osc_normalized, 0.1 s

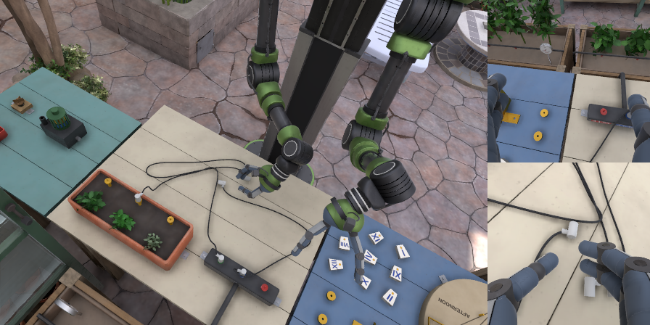R 475 -10 64, 16 -69 -71, -78 -53 34, 22, tips 0 -20 145, 12 19 146, -12 19 147. L 676 304 302, 75 19 -63, 13 -98 -14, 126, tips 0 75 145, 12 -74 147, -12 -74 147. Base. Camera 1002 154 1006, -53 -18 -83, -51 85 14

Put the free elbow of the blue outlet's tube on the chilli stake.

[0.016, -0.055, -0.018, -0.004, 0.002, 0.015, 0.64, 0.000, 0.000, 0.000, 0.000, 0.000, 0.000, 0.000, 0.000, 0.000, 0.000, 0.000, 0.000, 0.000, 0.000, 0.000, -1.00, 0.000, 0.000, 0.000, 0.000, 0.000, 0.000, 0.000, 0.000, 0.000, 0.000, 0.000, 0.000]
